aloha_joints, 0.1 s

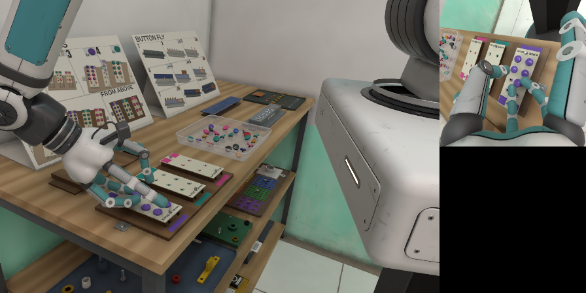R joints 0 57 93 -22 74 -15, 459 -92 64, -63 -36 -69, 60 35 -72, 30, tips 0 -21 146, 103 -34 137, 14 18 146, -16 19 146, -107 -35 134. Torso joints 780. Base. Camera 264 410 393, 9 -91 -41, -99 -13 8
[0.005, 0.990, 1.622, -0.390, 1.285, -0.269, 0.19, 0.000, -0.021, 0.146, 0.103, -0.034, 0.137, 0.014, 0.018, 0.146, -0.016, 0.019, 0.146, -0.107, -0.035, 0.134, 0.780, 0.000, 0.000, 0.000]

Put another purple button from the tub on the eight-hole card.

[0.004, 0.996, 1.617, -0.386, 1.280, -0.269, 0.17, 0.000, -0.021, 0.145, 0.104, -0.034, 0.137, 0.012, 0.017, 0.145, -0.013, 0.018, 0.145, -0.107, -0.035, 0.134, 0.780, 0.000, 0.000, 0.000]
